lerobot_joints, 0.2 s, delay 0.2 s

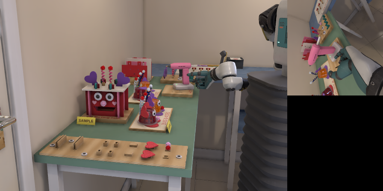R joints -30 14 129 -48 -74 -166, 298 -424 98, 88 -47 -9, -42 -66 -62, 33, tips 15 14 124, 15 79 125, 6 44 74, -10 41 66, -21 39 59. Torso joints 360. Base. Camera 774 1088 434, -14 -95 -27, -99 15 0
{"j1.pos": -29.9, "j2.pos": 14.4, "j3.pos": 128.6, "j4.pos": -48.1, "j5.pos": -74.0, "j6.pos": -165.8, "grip.pos": 34, "thumb_x.pos": 15.1, "thumb_y.pos": 13.9, "thumb_z.pos": 124.4, "index_x.pos": 15.3, "index_y.pos": 79.2, "index_z.pos": 125.4, "middle_x.pos": 6.0, "middle_y.pos": 43.8, "middle_z.pos": 74.1, "ring_x.pos": -9.9, "ring_y.pos": 40.5, "ring_z.pos": 66.3, "little_x.pos": -21.0, "little_y.pos": 38.7, "little_z.pos": 59.4, "t1.pos": 360.0, "forward.pos": 0.0, "left.pos": 0.0, "turn_left.pos": 0.0}

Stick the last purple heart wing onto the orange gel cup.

{"j1.pos": -3.0, "j2.pos": 17.5, "j3.pos": 123.7, "j4.pos": -0.1, "j5.pos": -81.9, "j6.pos": -158.6, "grip.pos": 18, "thumb_x.pos": 15.1, "thumb_y.pos": 23.7, "thumb_z.pos": 124.5, "index_x.pos": 15.4, "index_y.pos": 67.2, "index_z.pos": 125.6, "middle_x.pos": 6.0, "middle_y.pos": 43.8, "middle_z.pos": 74.0, "ring_x.pos": -10.0, "ring_y.pos": 40.7, "ring_z.pos": 66.1, "little_x.pos": -20.7, "little_y.pos": 38.6, "little_z.pos": 59.3, "t1.pos": 360.0, "forward.pos": 0.1, "left.pos": 0.0, "turn_left.pos": 0.0}
